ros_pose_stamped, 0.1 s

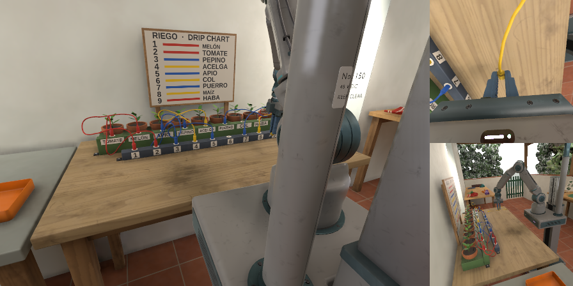R 463 -195 107, 2 8 -100, -99 13 -1, 12. Base. Camera -228 299 367, 88 -30 -36, -32 -95 1
pose: {position: {x: 0.4626, y: -0.1954, z: 0.1074}, orientation: {x: -0.661, y: 0.749, z: 0.024, w: 0.032}}
gripper: {position: 0.0124}
base: {forward: 0.0000, left: 0.0000, turn_left: 0.000}

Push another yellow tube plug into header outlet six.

pose: {position: {x: 0.4802, y: -0.1389, z: 0.1160}, orientation: {x: -0.742, y: 0.669, z: -0.036, w: -0.031}}
gripper: {position: 0.0000}
base: {forward: -0.0001, left: 0.0000, turn_left: 0.000}
